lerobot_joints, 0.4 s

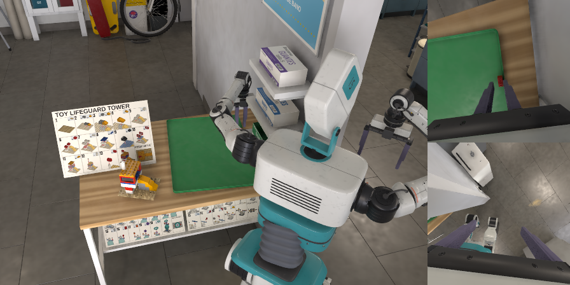R joints 107 42 -65 116 -61 115 -97, 330 -174 303, 0 0 -100, 0 -100 0, 128. L joints 67 50 -47 49 -113 104 33, 517 511 56, -10 -8 -99, 66 -75 0, 27. Torso joints 264. Base. Camera -912 -221 1246, 65 41 -64, 54 -84 2
{"right_j1.pos": 106.6, "right_j2.pos": 42.5, "right_j3.pos": -65.4, "right_j4.pos": 115.9, "right_j5.pos": -61.0, "right_j6.pos": 115.1, "right_j7.pos": -97.3, "right_grip.pos": 100, "left_j1.pos": 67.2, "left_j2.pos": 50.1, "left_j3.pos": -47.4, "left_j4.pos": 48.7, "left_j5.pos": -113.3, "left_j6.pos": 104.2, "left_j7.pos": 33.2, "left_grip.pos": 21, "t1.pos": 264.5, "forward.pos": 0.0, "left.pos": 0.0, "turn_left.pos": 0.0}

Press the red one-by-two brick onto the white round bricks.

{"right_j1.pos": 106.6, "right_j2.pos": 42.5, "right_j3.pos": -65.4, "right_j4.pos": 115.8, "right_j5.pos": -61.0, "right_j6.pos": 115.1, "right_j7.pos": -97.3, "right_grip.pos": 100, "left_j1.pos": 67.3, "left_j2.pos": 49.4, "left_j3.pos": -47.6, "left_j4.pos": 48.3, "left_j5.pos": -113.6, "left_j6.pos": 103.5, "left_j7.pos": 33.3, "left_grip.pos": 21, "t1.pos": 264.4, "forward.pos": -0.1, "left.pos": 0.1, "turn_left.pos": 0.0}
